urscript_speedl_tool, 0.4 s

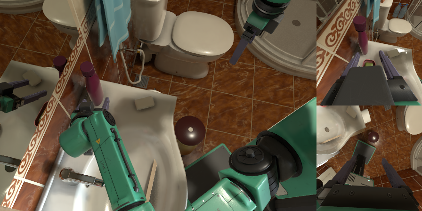R 255 505 408, 0 100 0, 60 0 80, 80. L -155 695 330, -3 68 74, 99 -6 9, 60. Camera 876, 5 91 42, 100 -6 0

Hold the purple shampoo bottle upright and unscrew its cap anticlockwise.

speedl(in_tool([0.000, 0.001, 0.001, 0.01, 0.00, 1.69]), a=5) # right
rq_move(0) # right
speedl(in_tool([-0.015, -0.066, 0.123, -0.13, 0.47, 0.25]), a=5) # left
rq_move(64) # left
